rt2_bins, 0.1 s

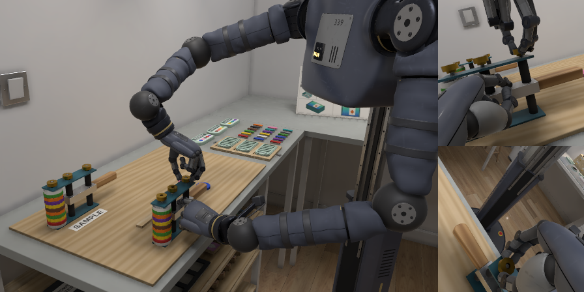R 424 -127 995, 1 -1 -100, -96 27 -1, 18, tips 15 30 124, 24 64 125, 7 64 125, -9 40 61, -20 40 55. L 416 -59 893, 4 -69 -73, -64 54 -54, 0, tips 33 -78 94, 29 -110 122, 6 -40 64, -10 -37 59, -22 -38 54. Camera 623 767 1423, -29 -89 -35, -96 29 4

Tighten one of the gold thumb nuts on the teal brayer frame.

0 128 128 128 129 128 86 246 128 128 128 128 128 128 127 129 129 128 128 128 128 128 127 128 128 128 128 128 128 255 128 128 128 128 128 128 128 128 128 128 128 128 128 128 128
